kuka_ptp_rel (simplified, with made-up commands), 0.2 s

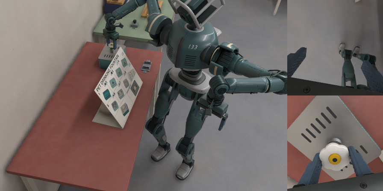R joints 72 139 -100 114 -86 65 -26, 73 -590 145, 0 0 -100, 1 100 0, 52. L joints 136 68 -119 109 -70 98 -142, 393 341 341, 0 0 -100, 0 -100 0, 110. Torso joints 439. Base. Camera 1210 627 1268, -56 -45 -70, -65 76 3

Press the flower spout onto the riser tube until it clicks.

R: PTP_REL {A1 0.02, A2 -0.06, A3 -0.16, A4 0.04, A5 -0.12, A6 -0.14, A7 0.10}
R: GRIP(41.7)
